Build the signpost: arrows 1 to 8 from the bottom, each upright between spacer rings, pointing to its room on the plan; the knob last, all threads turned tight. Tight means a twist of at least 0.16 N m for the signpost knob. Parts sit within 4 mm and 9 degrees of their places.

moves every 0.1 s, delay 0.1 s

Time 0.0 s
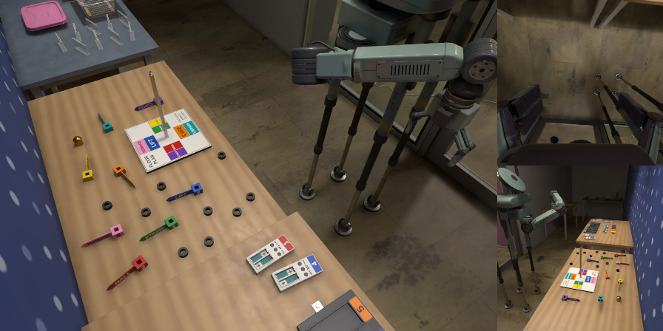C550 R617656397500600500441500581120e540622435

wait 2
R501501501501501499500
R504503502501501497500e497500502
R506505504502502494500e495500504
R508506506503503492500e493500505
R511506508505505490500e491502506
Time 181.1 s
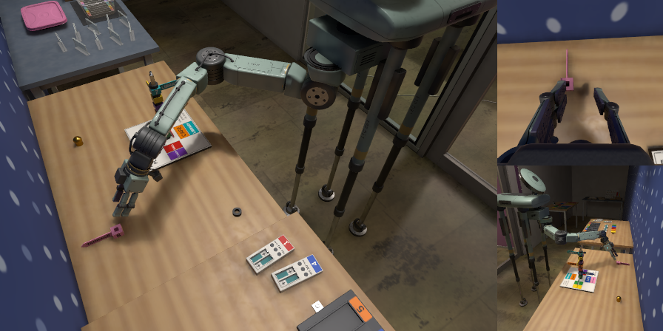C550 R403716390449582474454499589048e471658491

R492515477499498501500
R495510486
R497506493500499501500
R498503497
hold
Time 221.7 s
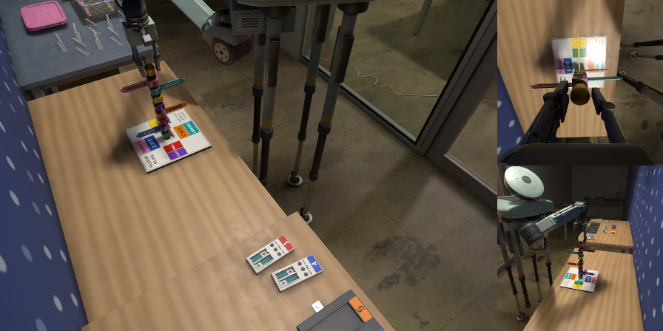C550 R421655484500600500588500547040e422616572

R500500500500467500500
R500501500500450500500
R500501500500444500500e477530488
R500500500500442500500e488516493
R500499500500443500500e496505497
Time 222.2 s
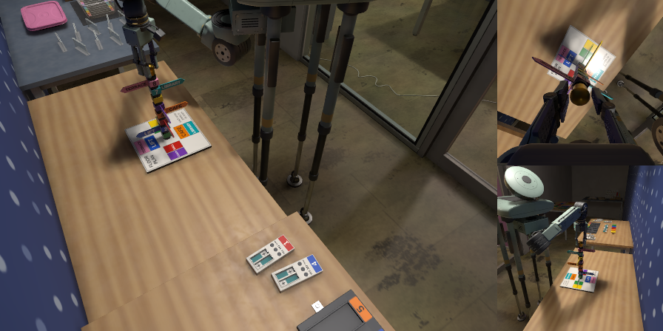C550 R421655484500600500528500596040e413627568

R500500500500442500500e500500500
R500501500500443500500e501499500
R500500500500442500500e501498500
R500500500500443500500e499501498
R500500500500444500500e500500499
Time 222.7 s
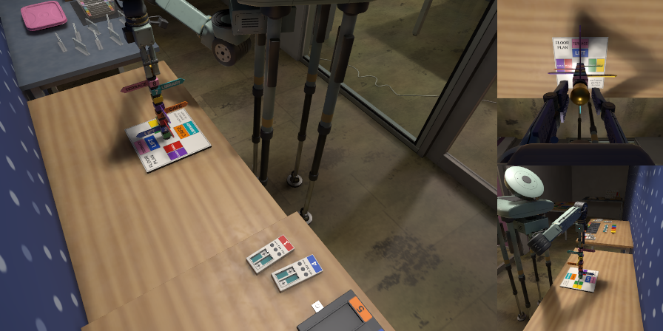C550 R422655484500600500441500581040e413627568

R500500500500444500500e499501499
R500500500500442500500e500499499
R500500500500443500500e500499500
R500500500500443500500e501499500
R500500500500442500500e502497501
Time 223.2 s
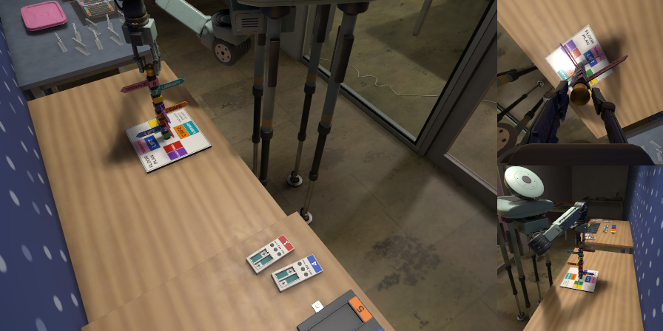C550 R421655484500600500400500494040e412627568

R500500500500443500500e500500500
R500500500500444500500e500499501
R500500499499443500500e499502500
R500500500499443500500e500501500
R500500500500442500500e500500500
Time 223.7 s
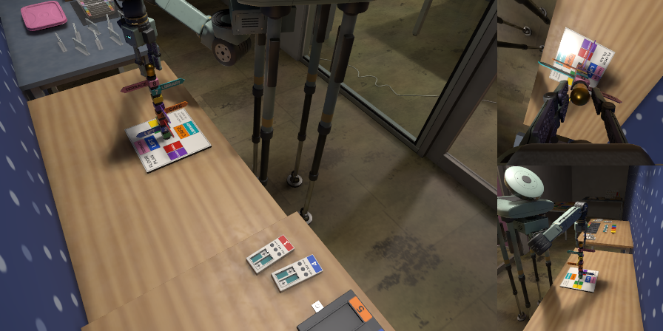C550 R422655484500600500461500408040e412628568

R500500500500443501500e501498500
R500500500500442500500e499501499
R500500500500442500500e500500500
R500500500500442500500e499501499
R501500500500443500500e499501499
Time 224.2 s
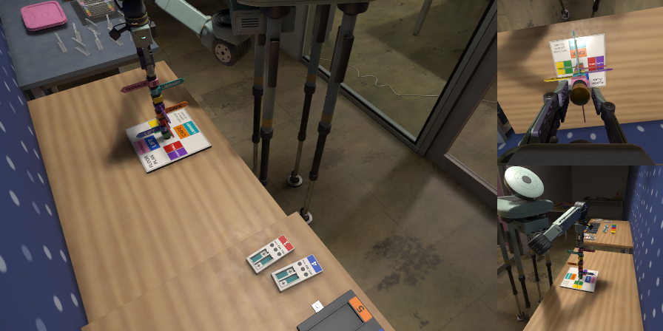C550 R421655484500600500557500418040e412627568

R500500500500455500500e496506498
R500500500500476500500
hold
hold
R500500500500501500483
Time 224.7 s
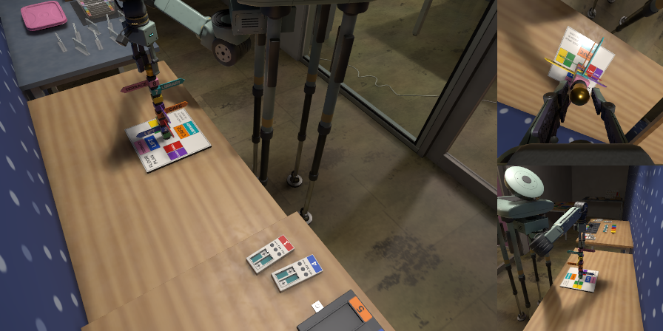C550 R422655484500600500585500448040e411629567

hold
hold
hold
hold
hold
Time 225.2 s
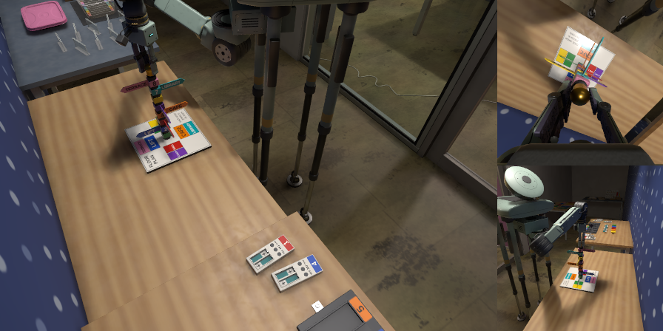C550 R421655484500600500585500447030e411629567

hold
R500500500500500500490
R500500500500512500500
R500500500500533500500e515480510
R500500500500550500500
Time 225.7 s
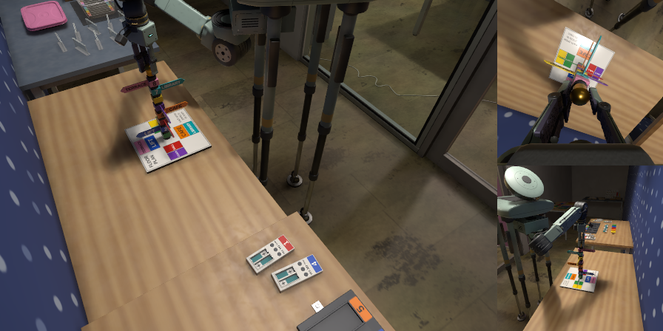C550 R421655484500600500573500432030e413626568

R500500500500557500500
R500500500500557500500e512485506
R500500500500557500500e506493503
R500500500500557500500e501499500
R500500500500557500500e500500500
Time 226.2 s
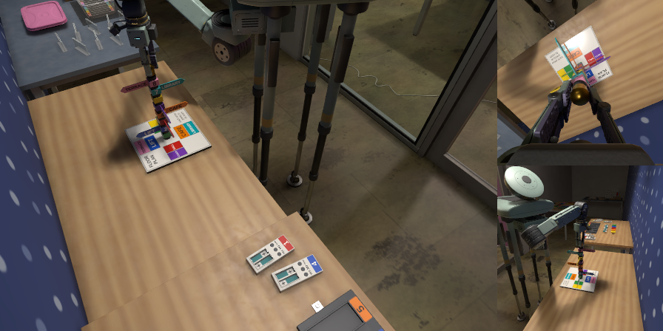C550 R421655484500600500492500400030e419618571

R500500500500557500500e499501500
R500500500500557500500e498502499
R500500500500558500500e501500500
R500500500500558500500e500500500
R500500500500557500500e502497501
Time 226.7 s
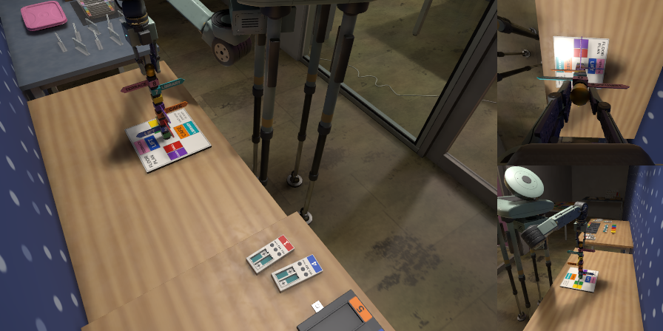C550 R421655484500600500411500454030e419619571

R500500500500556500500e501499500
R500500500500557500500e500500500
R500500500500558500500e500500500
R500500500500558500500e499501499
R500500500500558500500e497504498
